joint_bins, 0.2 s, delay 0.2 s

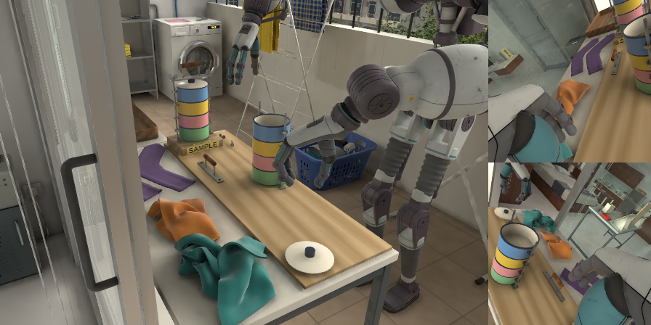R joints 100 62 -100 111 72 -47 26, 669 -238 284, 0 1 -100, 87 50 1, 119, tips 21 -14 152, 34 130 153, 9 130 154. L joints 77 46 -74 71 93 -51 -29, 824 292 181, 0 -1 -100, -70 72 0, 44, tips 21 -26 153, 33 -90 155, 9 -90 154. Torso joints 561. Base. Camera 1352 904 621, -46 -77 -45, -86 51 1

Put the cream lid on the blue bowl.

128 128 128 128 128 128 128 255 128 128 128 128 128 128 128 128 128 125 115 133 91 142 114 83 94 128 128 128 128 128 128 128 128 128 128 128 128 128
